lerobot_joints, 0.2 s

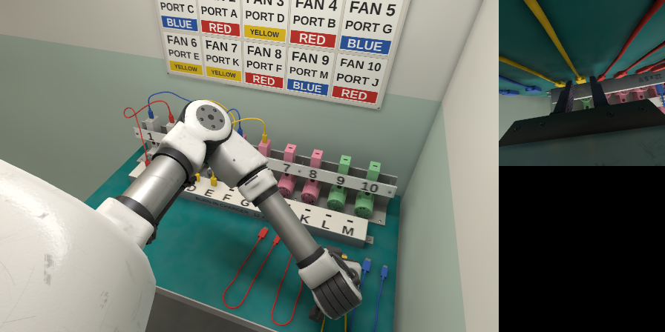R joints -7 97 122 121 139 93 -136, 673 -240 18, 75 16 -64, -20 98 1, 30. Torso joints 644. Base. Camera 186 -261 691, 69 31 -65, 40 -92 -1
{"j1.pos": -7.4, "j2.pos": 97.5, "j3.pos": 122.2, "j4.pos": 121.1, "j5.pos": 139.4, "j6.pos": 93.4, "j7.pos": -135.8, "grip.pos": 27, "t1.pos": 644.3, "forward.pos": 0.0, "left.pos": 0.0, "turn_left.pos": 0.0}

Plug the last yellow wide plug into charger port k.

{"j1.pos": -7.3, "j2.pos": 97.4, "j3.pos": 122.1, "j4.pos": 121.1, "j5.pos": 139.4, "j6.pos": 93.4, "j7.pos": -135.8, "grip.pos": 0, "t1.pos": 644.3, "forward.pos": 0.0, "left.pos": 0.0, "turn_left.pos": 0.0}
